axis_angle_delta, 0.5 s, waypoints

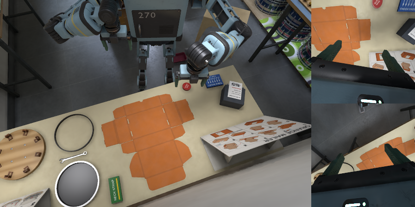R 310 -193 1161, 0 0 -100, 0 100 0, 110. L 514 146 1139, 0 0 -100, 0 100 0, 110. Base. Camera 940 -12 1873, -41 0 -91, 2 100 -1

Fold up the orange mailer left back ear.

right position: 0.0 0.1 0.0; rotation: 0.31 0.60 -0.74 0.1
left position: 0.1 0.0 0.1; rotation: 0.69 0.56 0.45 0.3
base: 5.7 -7.8 6.5
